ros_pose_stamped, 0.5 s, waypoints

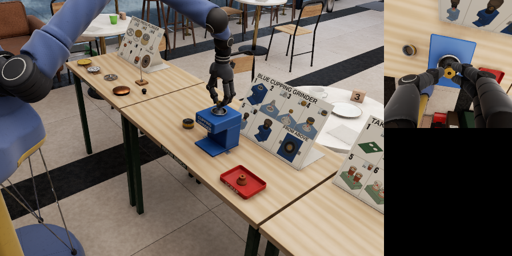R 525 -796 1007, 0 0 -100, -41 -91 0, 14, tips 0 -19 176, 15 17 177, -15 19 177. Base. Camera -725 -1130 1683, 79 29 -53, 36 -93 2
pose: {position: {x: 0.5248, y: -0.7958, z: 1.0070}, orientation: {x: 0.977, y: -0.212, z: -0.001, w: 0.001}}
gripper: {position: 0.0137}
thumb: {thumb_x: 0.0000, thumb_y: -0.0186, thumb_z: 0.1759}
index: {index_x: 0.0152, index_y: 0.0166, index_z: 0.1772}
middle: {middle_x: -0.0152, middle_y: 0.0185, middle_z: 0.1768}
base: {forward: 0.0000, left: 0.0000, turn_left: 0.000}

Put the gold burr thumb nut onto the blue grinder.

pose: {position: {x: 0.5264, y: -0.7988, z: 1.0040}, orientation: {x: 0.749, y: -0.662, z: 0.004, w: 0.001}}
gripper: {position: 0.0005}
thumb: {thumb_x: 0.0000, thumb_y: -0.0009, thumb_z: 0.1682}
index: {index_x: 0.0152, index_y: 0.0041, index_z: 0.1726}
middle: {middle_x: -0.0152, middle_y: 0.0046, middle_z: 0.1712}
base: {forward: -0.0001, left: 0.0004, turn_left: 0.001}
